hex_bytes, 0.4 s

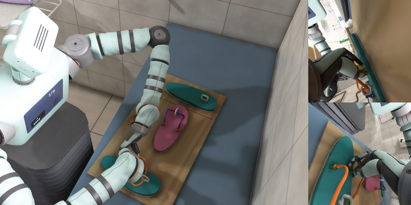R -55 1018 540, 29 95 13, -43 0 90, 0, tips 13 33 105, 14 42 105, 5 38 53. L -54 1037 544, 23 51 -83, 96 0 27, 10, tips 13 -23 105, 13 -55 105, 6 -37 62. Base. Camera 1874, 2 78 63, 100 -3 0

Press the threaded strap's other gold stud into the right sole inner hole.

7FB7FA7E4800800800FFF80080080080080080080080080080480D80C800800800E03800800800800800800800800800800800800
